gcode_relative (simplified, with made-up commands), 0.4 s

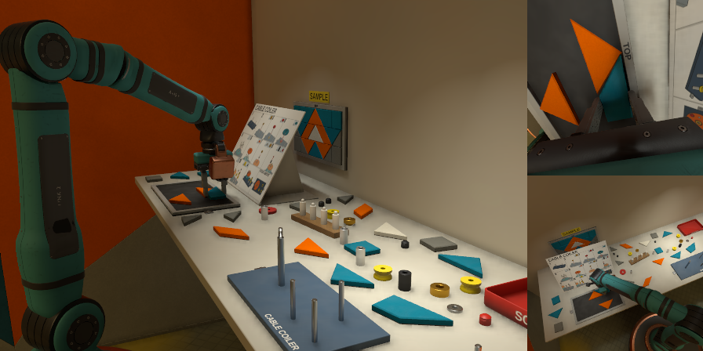R 582 128 28, 0 1 -100, 94 -34 0, 46. Camera -245 -1051 389, 64 74 -22, 75 -66 -3

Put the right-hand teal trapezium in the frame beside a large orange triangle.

G91 G1 X-0.5 Y0.1 Z-1.7 A0.0 B0.0 C-0.3 S57.3
